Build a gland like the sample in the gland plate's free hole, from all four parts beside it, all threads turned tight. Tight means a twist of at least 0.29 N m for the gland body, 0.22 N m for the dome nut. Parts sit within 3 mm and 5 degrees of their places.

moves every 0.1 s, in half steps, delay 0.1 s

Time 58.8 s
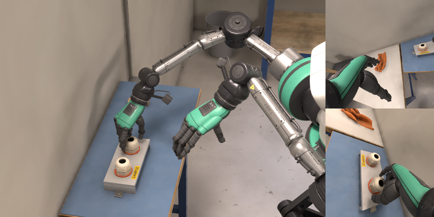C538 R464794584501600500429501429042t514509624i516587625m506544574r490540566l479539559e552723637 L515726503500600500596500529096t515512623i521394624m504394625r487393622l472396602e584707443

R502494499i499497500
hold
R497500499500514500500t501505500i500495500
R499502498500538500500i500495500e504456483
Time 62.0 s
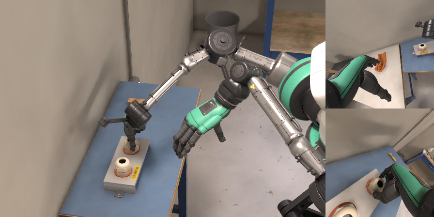C538 R464794584499600501478499598026t514518624i514573625m506545562r490543556l478541551e536718606 L516725504499600500596501529096t515512623i521394624m504394625r487393622l472396602e584707443

R500498500500508500500t512525494i503478495
R500498500500510500500t503506499i500495499
R500498500500510500500t500499500i500501500
Rt501499500i500501500
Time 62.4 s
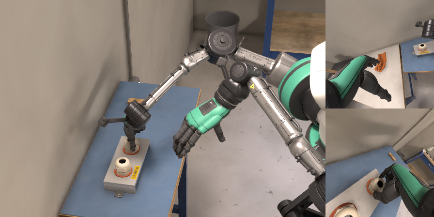C538 R464794584499600501480499598028t512517624i515575626m506545562r490543556l478541551e535718605 L516725504499600500596501529096t515512623i521394624m504394625r487393622l472396602e584707443

Rt502499500i500501500
R503496501t502499500i500502500
R500474500t502494500i500506500m500499503r500499502l500499501e503504512
R503446501499500498500t502490500i500512500m500499507r500497503l501497503e507496519
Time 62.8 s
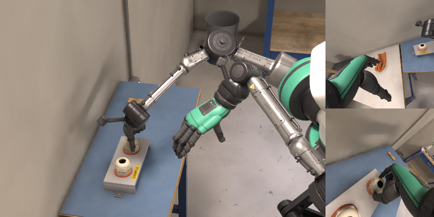C538 R464794584499600501482499598032t514514624i515577626m506545563r490543556l478541551e535718605 L515726504500600500596501529096t515512623i521394624m504394625r487393622l472396602e584707443

R517420500t501487500i500515500m500499509r500499505l500498505e516478524
R535406497i500510500r500499503l500499503
R551402493t500496500m500500505r500501505l500500502
R564414492500500500500r500499505l501500502
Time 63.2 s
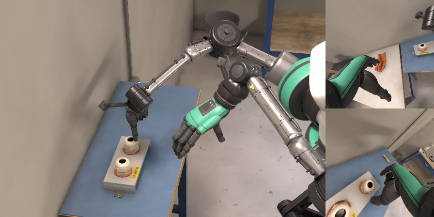C538 R469775583500600500482500598052t515501624i515592626m506543572r490541561l478539555e540712611 L515725504500600500596500529096t515512623i521394624m504394625r487393622l472396602e584707443

R562432495r500499505
R552450495
R531472496l500500502
hold
